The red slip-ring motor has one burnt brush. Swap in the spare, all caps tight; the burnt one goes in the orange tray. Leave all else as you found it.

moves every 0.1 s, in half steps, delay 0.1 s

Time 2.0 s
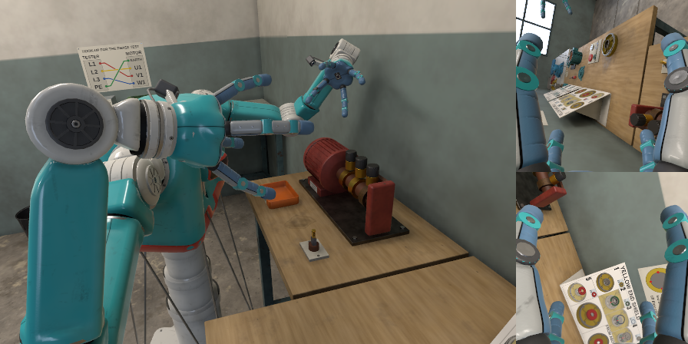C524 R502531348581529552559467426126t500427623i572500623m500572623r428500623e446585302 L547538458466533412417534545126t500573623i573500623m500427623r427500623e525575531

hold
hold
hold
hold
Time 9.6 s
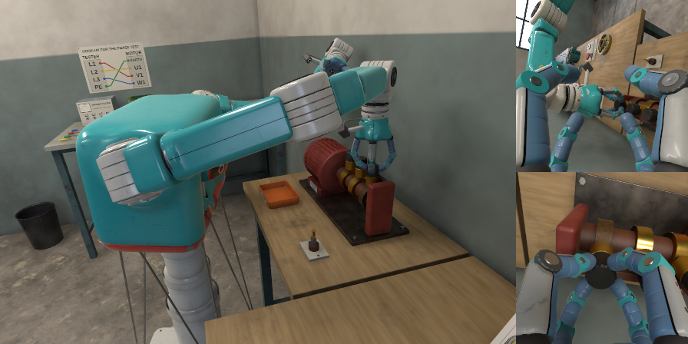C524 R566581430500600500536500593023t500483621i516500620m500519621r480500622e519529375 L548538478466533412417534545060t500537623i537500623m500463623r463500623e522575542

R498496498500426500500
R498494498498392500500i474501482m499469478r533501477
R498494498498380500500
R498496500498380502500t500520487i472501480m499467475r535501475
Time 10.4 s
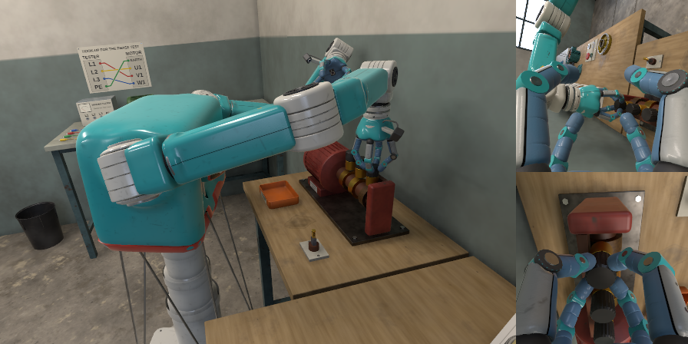C524 R566581430500600500407500536022t500483621i516500620m500519621r480500622e520533374 L548538478466533412417534545060t500537623i537500623m500463623r463500623e522575542

R498496502498380502500t500527479i464501469m499460463r542501462
R498494502498378500500i464501469m499460463r542501462
R498494502498378500500i464501469m499460463r542501462
R498494502498378500500
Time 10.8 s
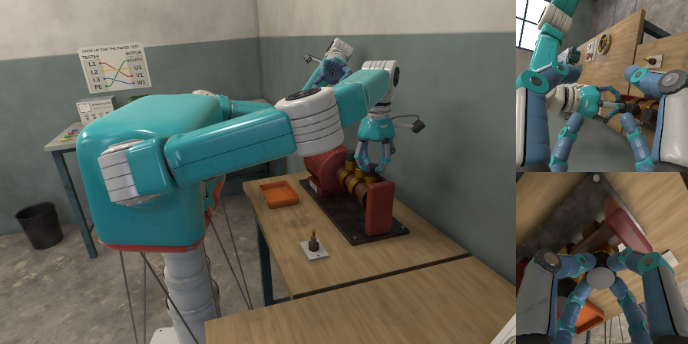C524 R567581430500600500413500450022t500483620i516500620m500518621r480500621e520535375 L548538478466533412417534545060t500537623i537500623m500463623r463500623e522575542

R495494503498378500500
R495496503498380500500
R496496501498378500500
R496494501498378502500i464501469m499460462r542501461
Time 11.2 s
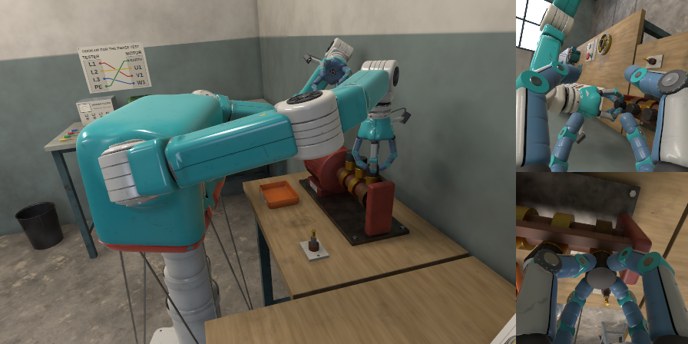C524 R567581431500600500485500401022t500483620i516500620m500519621r480500621e520536375 L548538478466533412417534545060t500537623i537500623m500463623r463500623e522575542

R494494501498378502500t500528478i464501469m499460462r542501461
R494494501500380500500i464501469m499459462r542501461
R494494501500380500500i463501469m499459462r542501461
R494494499498378500500i463501469m499459461r542501461
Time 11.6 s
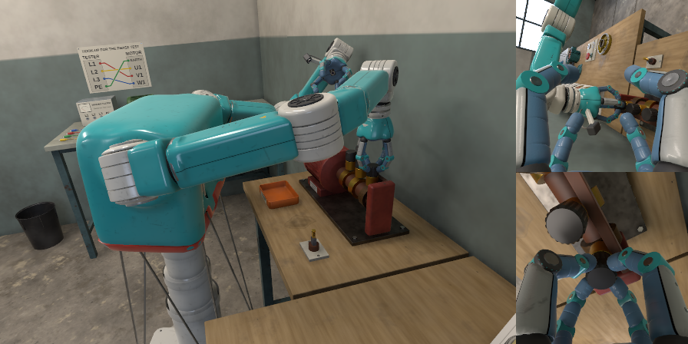C524 R566581431500600500567500426022t500484620i516500620m500519621r480500621e521537376 L548538478466533412417534545060t500537623i537500623m500463623r463500623e522575542

R494494499498378500500i463501469m499459461r542501460
R494494499498380500500i463501469m499459460r542501460
R494494499498380500500i463502469m499459460r542501460
R494494499498378502500t500515491i478501487m499474484r527501484
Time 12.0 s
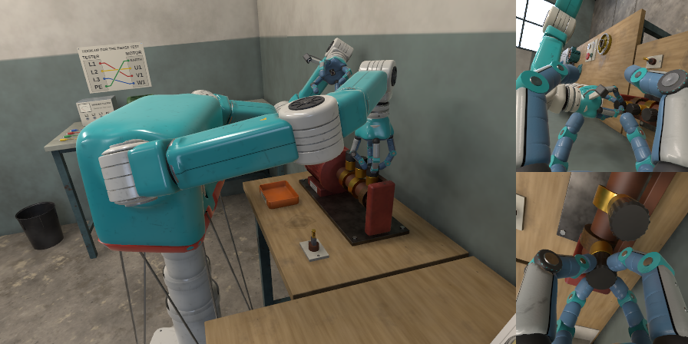C524 R566581431500600500599500517022t500484620i516500620m500519621r480500621e521538375 L548538478466533412417534545060t500537623i537500623m500463623r463500623e522575542

R496494497498378502500t500499500i499500500m500499500r501500500
R496496499500404500500t500498500i501500500m500501500r499500500
R496496499500452500500t500498500i502500500m500502500r498500500
R498494500500514500500r500500499
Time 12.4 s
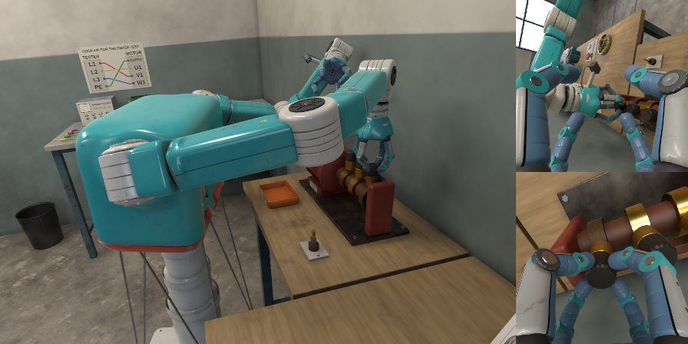C524 R566581430500600500576500565027t500481620i518500621m500522622r477500622e521538375 L548538478466533412417534545060t500537623i537500623m500463623r463500623e522575542

R498490500500574500500
R498490500500608498500
R498492500502620498500m500499500
R498494500502620498500m500498499r501500500
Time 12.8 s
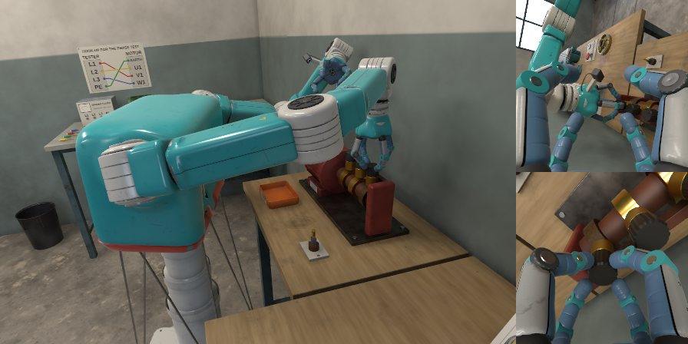C524 R566580431500600500600500503029t500481620i519500621m500523622r477500621e521537375 L548538478466533412417534545060t500537623i537500623m500463623r463500623e522575542

R498496498502622500500
R498496498502622500500
R498498498502620500500m500498499
R498498500500620498500i498500499
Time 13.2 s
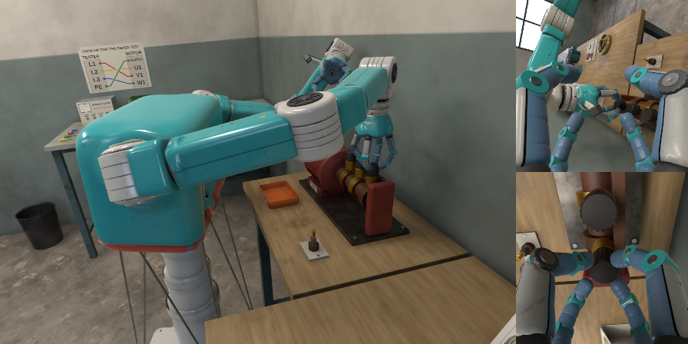C524 R566579430500600500565500424028t500481620i521500622m500522621r478500621e520536375 L548538478466533412417534545060t500537623i537500623m500463623r463500623e522575542

R498498498500622498500i497500499
R498496500502622500500i496500498m500499500
R498498498502620500500m500500501
R498498500500620500500t500501500i495500498
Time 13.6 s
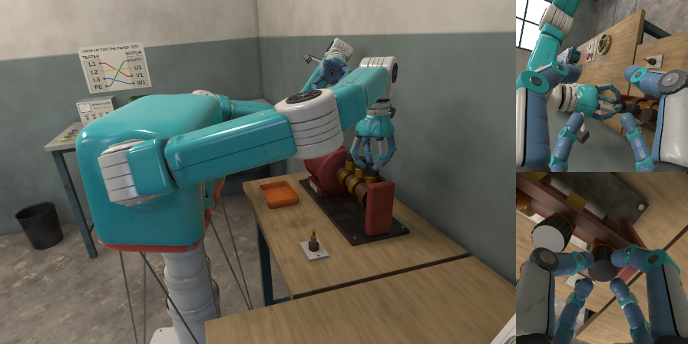C524 R566580430500600500482500402027t500480620i520500621m500521621r478500621e520535375 L548538478466533412417534545060t500537623i537500623m500463623r463500623e522575542

R498498500500622498500i495500498
R498498500500622498500
R496496499502622498500t500502499i495500498
R496496499502622498500
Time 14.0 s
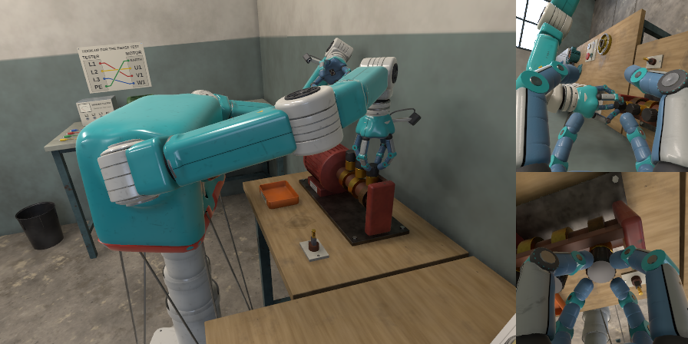C524 R566580430500600500412500452028t500480621i519500621m500521622r478500621e520533375 L548538478466533412417534545060t500537623i537500623m500463623r463500623e522575542

R496496499502622500500
R496496501502620500500i496500499
R498498502502620500500t500503499
R498498500500622498500
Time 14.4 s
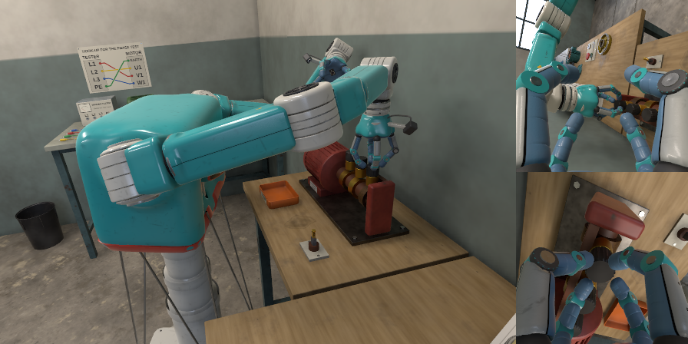C524 R566580430500600500413500549027t500481620i517500620m500521622r478500621e519532375 L548538478466533412417534545060t500537623i537500623m500463623r463500623e522575542

R498498502500622498500
R498498502502620498500t500502499
R498500502502620500500i498500500
R498502502502622500500t500494503i505500503m500498502r501500502
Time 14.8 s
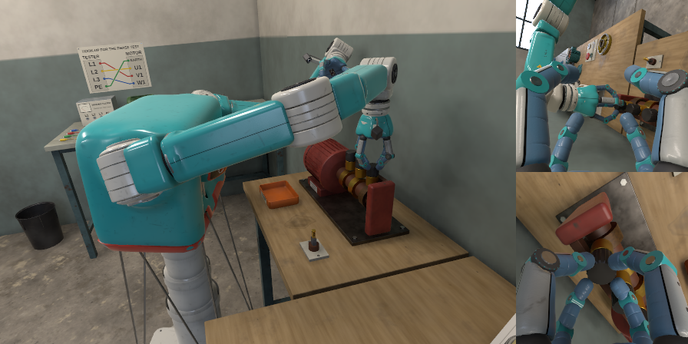C524 R566580430500600500472500596026t500482620i517500621m500521622r478500621e519530375 L548538478466533412417534545060t500537623i537500623m500463623r463500623e522575542

R498506502502622498500m500502501r497500501
R498506500500594498500t500509496i484500492m500482491r517500492
R498500498500548500500t500527485i464500474m500464474r536500475
Rt500533475i458500459m500456459r543500461
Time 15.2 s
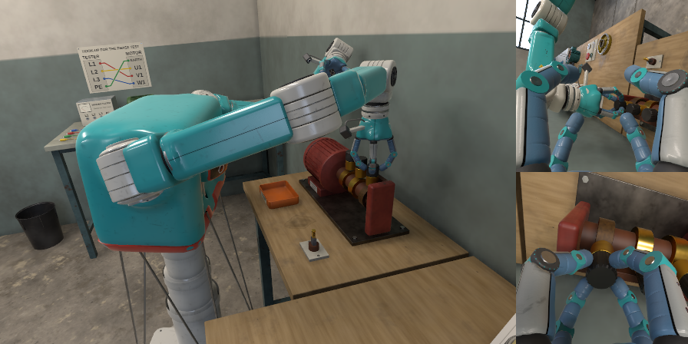C524 R566581430500600500536500593023t500482621i516500621m500519622r480500621e519529375 L548538478466533412417534545060t500537623i537500623m500463623r463500623e522575542

Rt500528480i461500464m500459464r541500465
Rt500522485i467500474m500464473r536500474
R500494498500472500500t500524483i464500469m500461468r539500469
R500494498500426500500t500527480i461500464m500459463r541500464
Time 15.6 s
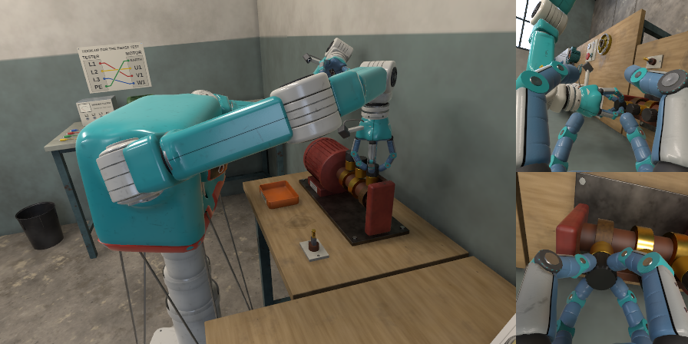C524 R566582430500600500529500596022t500483620i516500621m500519621r480500621e519529375 L548538478466533412417534545060t500537623i537500623m500463623r463500623e522575542

R500494500498392500500
R500494500498380500500i462500464
R500494502498378500500i462500465
R498494502498378500500
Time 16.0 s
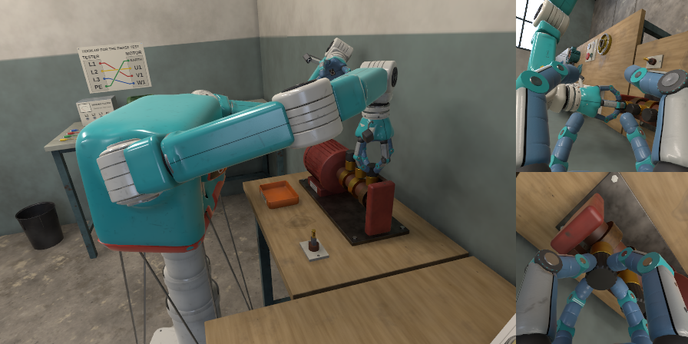C524 R566581430500600500450500587022t500484620i516500621m500519621r480500621e519531375 L548538478466533412417534545060t500537623i537500623m500463623r463500623e522575542

R497494504498376500500
R497494504498376502500
R495494503498376502500
R495494503498376500500
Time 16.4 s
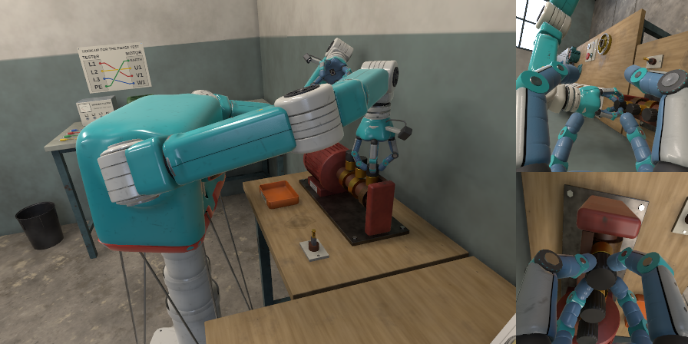C524 R566581430500600500401500515022t500483620i516500621m500519621r480500621e520533375 L548538478466533412417534545060t500537623i537500623m500463623r463500623e522575542

R493494503500378500500t500526480i462501465m500460464r541501465
R493494503498378502500
R491494503498376502500
R491494503498376500500
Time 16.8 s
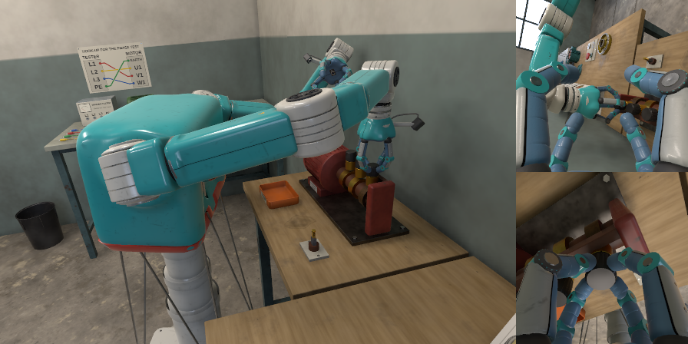C524 R567581430500600500434500425022t500483620i516500621m500519621r480500621e520535375 L548538478466533412417534545060t500537623i537500623m500463623r463500623e522575542

R490494500498376500500
R490494500498376500500
R490494498498376502500
R490494498498378502500
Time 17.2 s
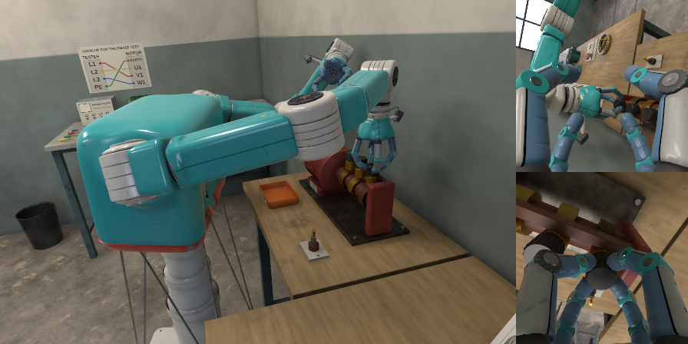C524 R567581431500600500506500400022t500483620i516500621m500519621r480500621e520536375 L548538478466533412417534545060t500537623i537500623m500463623r463500623e522575542

R491494496498378502500t500527480i461501464r540501465
R492494497498376500500
R493494495498376500500
R493494495498376502500
